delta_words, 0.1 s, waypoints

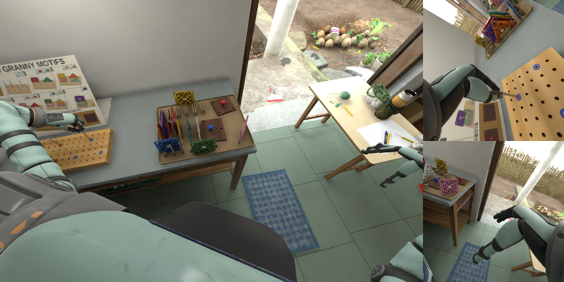R 450 442 177, -42 91 0, 0 0 100, 81, tips 13 -10 103, 18 89 104, 3 90 105. L -533 507 373, -11 98 17, -84 0 -55, 0, tips 13 -32 105, 14 -46 106, 6 -37 57. Base. Head 20 54. Camera 617, -2 85 52, 100 3 0

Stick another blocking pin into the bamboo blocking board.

R right 0 tipaway 0t500500500i500500500 L down 8 away 2 cw 1t501494498i501507498m500500500 E497499
